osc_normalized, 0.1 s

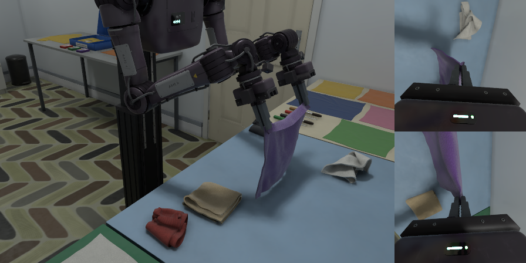R 521 -110 1048, 46 0 -89, 88 -9 46, 4. L 537 137 1047, 46 0 -89, 88 -6 46, 5. Base. Camera 852 -871 1425, -54 72 -45, 80 61 2

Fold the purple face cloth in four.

[0.046, 0.010, 0.050, -0.025, -0.018, 0.039, 1.00, 0.012, 0.010, 0.049, -0.012, -0.013, 0.027, 0.88, 0.000, 0.000, 0.000]
